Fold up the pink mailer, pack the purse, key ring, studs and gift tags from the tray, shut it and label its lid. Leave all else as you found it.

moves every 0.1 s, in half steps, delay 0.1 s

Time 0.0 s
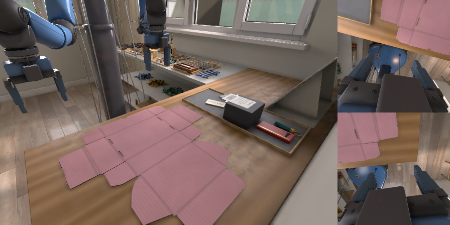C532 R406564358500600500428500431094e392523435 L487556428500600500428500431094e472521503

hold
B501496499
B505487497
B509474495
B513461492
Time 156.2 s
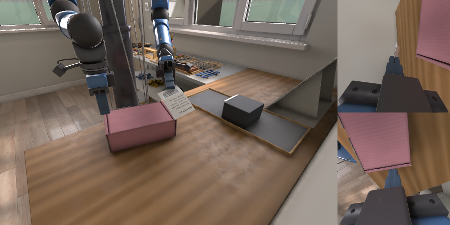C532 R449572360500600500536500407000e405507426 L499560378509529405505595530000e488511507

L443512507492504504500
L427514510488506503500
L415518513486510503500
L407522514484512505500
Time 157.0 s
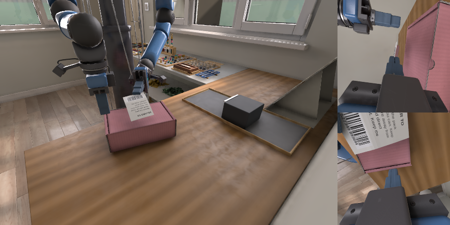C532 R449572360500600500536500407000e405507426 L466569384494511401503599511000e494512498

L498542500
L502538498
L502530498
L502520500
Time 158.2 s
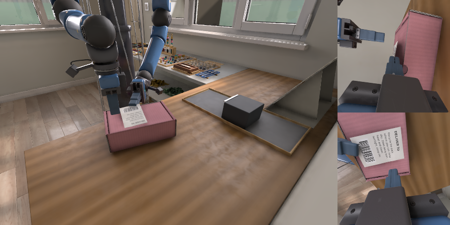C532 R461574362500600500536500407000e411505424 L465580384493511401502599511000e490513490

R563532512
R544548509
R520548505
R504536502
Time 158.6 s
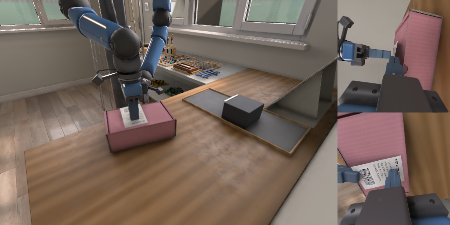C532 R471583364499600500536500407000e419500420 L465580385493511401502599511000e490513490

R500518502
R498516500
hold
hold
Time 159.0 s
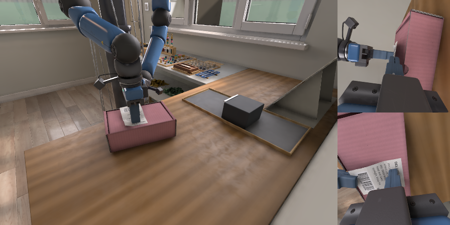C532 R471583364500600500536500407000e419500419 L465580384494510401501599510000e490512489

L498498502500502498510
R498514500 L498496502500502498518
L498494502
L500494502
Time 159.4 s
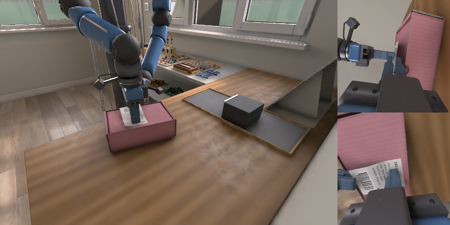C532 R471584364500600500536500407000e419500419 L465579385493510401501599510018e490513491

hold
hold
hold
hold
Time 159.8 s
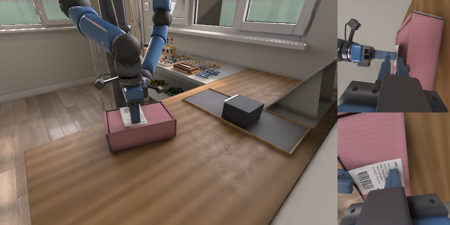C532 R471584364500600500536499407000e419500419 L465578385493510401502599510018e491512491

hold
L502502494
hold
hold
hold
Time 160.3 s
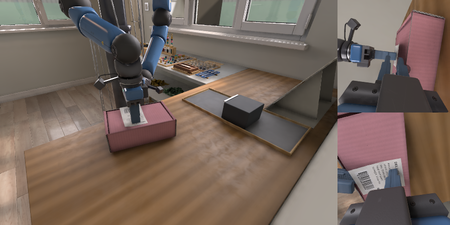C532 R471584364500600499536499407000e419500419 L465579384493510401502599510018e490513491

L498496528
L497490556502500500515
L508484565
R498510502 L520476559500500500533
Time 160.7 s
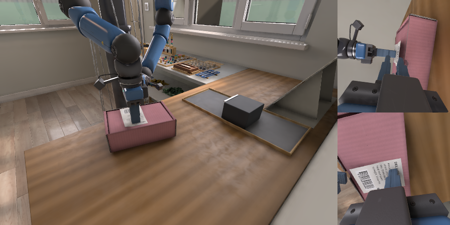C532 R471584364500600499536499407000e419500419 L465576394493511401502599511018e496511500

R498498502 L529472554
R496486506 L535468550498500500540
R486486533 L537466550498500500528
R476496561 L531468548
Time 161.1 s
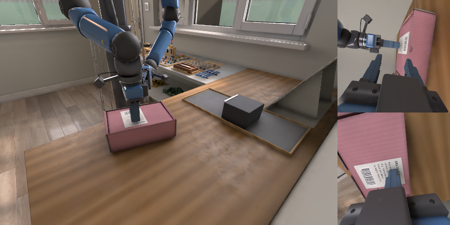C532 R470582367500600500536500407000e416503423 L473570406493511401502599511070e504507515

R481512549 L518480531
R491524517
R498520500
R500510496
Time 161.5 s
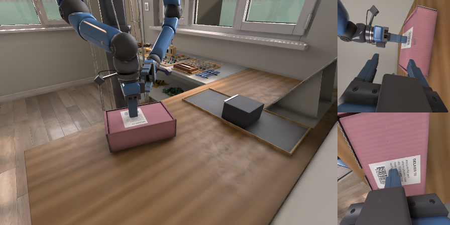C532 R467584374500600499536499407000e412505428 L475567410493510401502599510070e505505519

R500498496
R498486502
R488486533
R476496561
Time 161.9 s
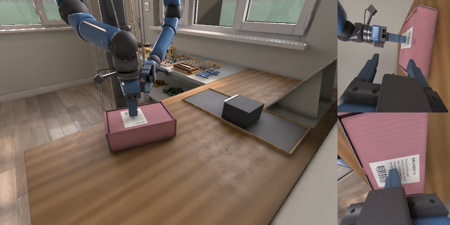C532 R467582376500600500536500407000e410507431 L475567409493511401502599511070e505505519

R481512547
R493524518
R500520502
hold
